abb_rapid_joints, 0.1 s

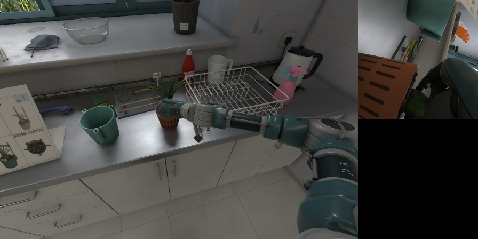R joints 65 55 -83 105 18 -18 -17, 647 -110 115, 91 -6 -41, 7 100 0, 19, tips 15 22 124, 15 70 125, 7 43 66, -10 40 59, -21 40 53. Torso joints 676. Base. Head -15 46. Camera 131 -25 578, 67 -18 -72, -26 -97 0
MoveAbsJ [64.6,54.9,-82.6,105.3,18.2,-18.0,-17.1], vmax, fine, tool0;
g_MoveTo 19.5;
Set_thumb [14.9,22.3,124.0];
Set_index [14.9,70.1,124.9];
Set_middle [6.6,43.4,66.2];
Set_ring [-9.9,40.4,58.6];
Set_little [-21.2,39.6,53.1];
Set_torso [676.0];
Set_base [0.0,0.0,0.0];
Set_head [-14.9,46.2];

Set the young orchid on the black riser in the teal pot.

MoveAbsJ [65.7,55.1,-83.2,105.7,19.1,-18.2,-17.3], vmax, fine, tool0;
g_MoveTo 5.0;
Set_thumb [17.1,49.9,115.1];
Set_index [19.3,43.6,116.3];
Set_middle [6.6,43.4,64.0];
Set_ring [-10.0,40.8,58.1];
Set_little [-21.2,40.4,51.8];
Set_base [0.1,0.2,0.0];
